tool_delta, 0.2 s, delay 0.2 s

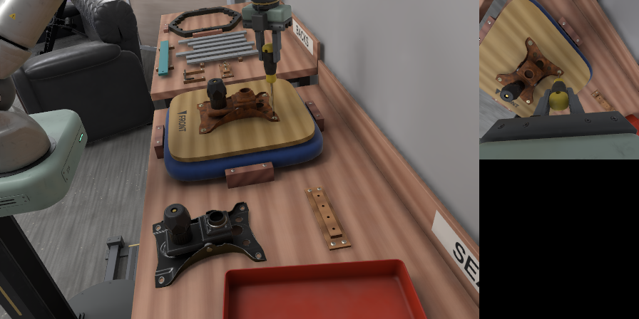R 35 361 941, 0 100 0, 85 0 -53, 31. Base. Camera 624, -7 58 81, 99 11 0

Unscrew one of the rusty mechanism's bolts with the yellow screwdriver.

R500499506500500571491 B500500500
